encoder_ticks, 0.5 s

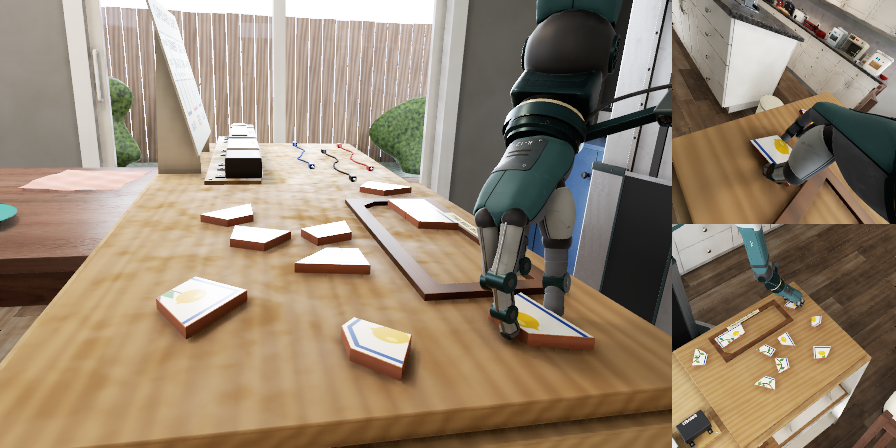R joints -40 82 88 -29 22, 484 386 33, -8 23 -97, 93 38 1, 27, tips 17 18 124, 15 75 125, 6 44 66. Torso joints 936. Camera 726 674 203, -26 -92 -29, -96 26 3
1597,2976,3048,1716,2301,27,17,18,124,15,75,125,6,44,66,936

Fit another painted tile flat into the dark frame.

1593,2921,3088,1762,2068,12,15,23,124,16,69,124,6,44,66,936
